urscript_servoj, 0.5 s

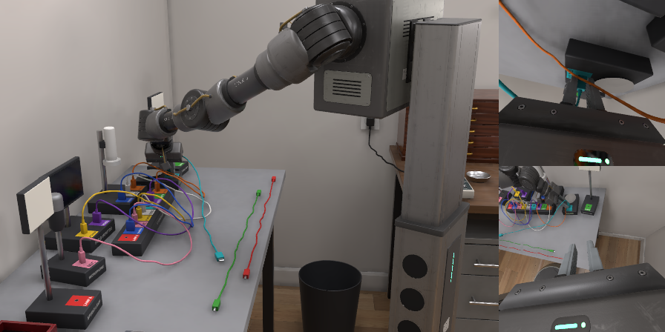R joints 62 60 -44 119 -70 -4 -88, 538 -271 345, 46 54 -71, 77 -64 0, 20. L joints 54 1 -20 26 -49 -34 5, 721 75 58, 33 -48 -81, 82 57 0, 17. Torso joints 860. Base. Camera -517 1302 625, 57 -76 -31, -81 -59 -2
servoj([1.0881, 1.0558, -0.7717, 2.0855, -1.2188, -0.0676, -1.5428]) # right
rq_move(209) # right
servoj([0.9441, 0.0211, -0.3534, 0.4591, -0.8565, -0.6011, 0.0870]) # left
rq_move(216) # left
set_torso([0.860])
set_base([0.000, 0.000, 0.0000])

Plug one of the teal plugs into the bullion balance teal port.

servoj([1.0885, 1.0532, -0.7730, 2.0806, -1.2194, -0.0678, -1.5456]) # right
servoj([0.9595, 0.0135, -0.3519, 0.4153, -0.8410, -0.5853, 0.0609]) # left
rq_move(187) # left
set_base([0.000, 0.000, 0.0004])
